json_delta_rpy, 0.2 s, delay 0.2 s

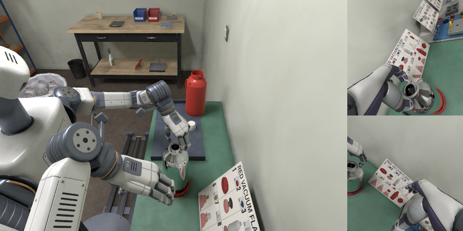R 406 -171 1252, 0 0 -100, 100 0 0, 96, tips 15 -12 123, 21 106 124, 4 106 125, -13 107 122, -28 104 102. L 497 97 1108, 0 -1 -100, -67 74 0, 56, tips 15 -9 125, 24 -80 125, 6 -80 125, -10 -40 65, -21 -40 59. Base. Camera 469 -429 1716, 3 76 -65, 100 -5 -2

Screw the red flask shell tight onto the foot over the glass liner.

{"left": {"position": {"x": -0.2, "y": -0.1, "z": 5.2}, "grip": 0.68}}
